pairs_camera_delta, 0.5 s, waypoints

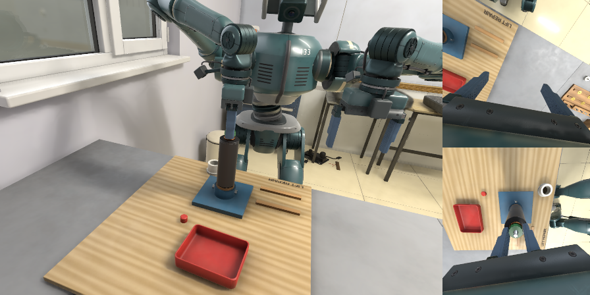R 23 -41 616, -7 89 45, 11 -44 89, 28. L 309 -8 563, -7 89 45, 99 10 -5, 110. Base. Camera 456, 7 -89 -45

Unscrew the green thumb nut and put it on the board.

R: position x=+0 y=+0 z=+0 rotation rx=+3.7 ry=-47.1 rz=-24.0 grip=-28 | L: position x=+0 y=+0 z=+0 | base forward=+0 left=+0 turn_left=+0.0
